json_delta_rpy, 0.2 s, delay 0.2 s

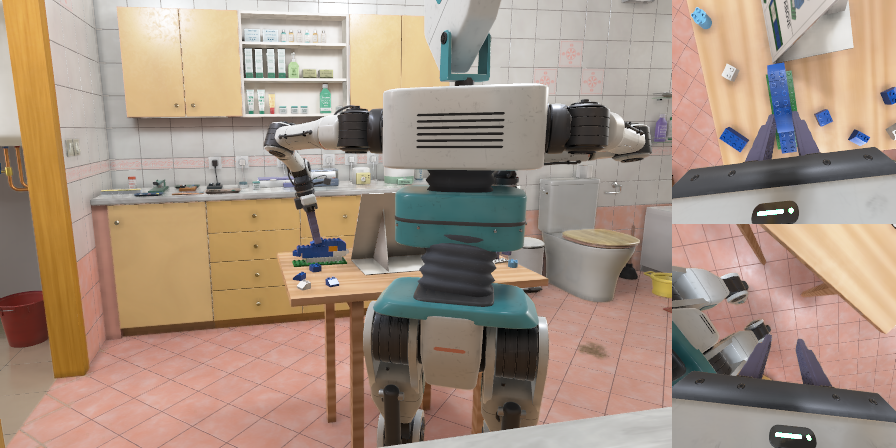R 259 -101 145, 0 0 -100, 83 -56 0, 46. L 514 514 91, 10 -18 -98, -89 -46 0, 30. Base. Camera -1065 -57 475, 94 29 -19, 30 -95 -1

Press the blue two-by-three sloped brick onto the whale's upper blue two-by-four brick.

{"left": {"position": {"x": -0.8, "y": -0.8, "z": -5.8}, "rotation": {"roll": 0.0, "pitch": 0.4, "yaw": 0.1}, "grip": 0.00}}
